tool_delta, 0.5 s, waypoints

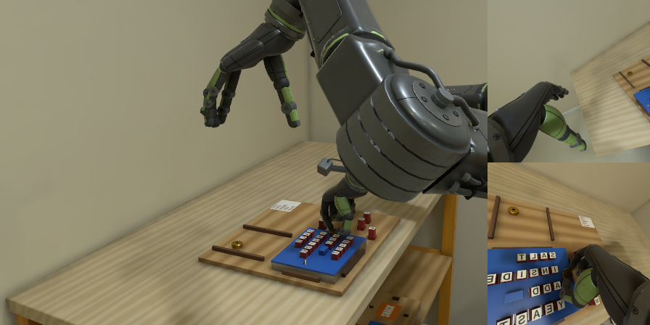R 178 477 1062, -7 99 -11, -37 8 93, 10, tips 17 29 107, 18 63 107, 6 44 67, -10 41 60, -22 40 54. L 9 146 743, 0 100 0, 91 0 -41, 96, tips 15 12 123, 21 -106 124, 4 -106 125, -13 -107 122, -28 -104 102. Base. Camera 515, -1 27 96, 100 5 0

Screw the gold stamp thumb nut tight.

R501501502501500476506t500496499i500504500m500500500r500500501l500500501 L500500500500500500500 B500500500
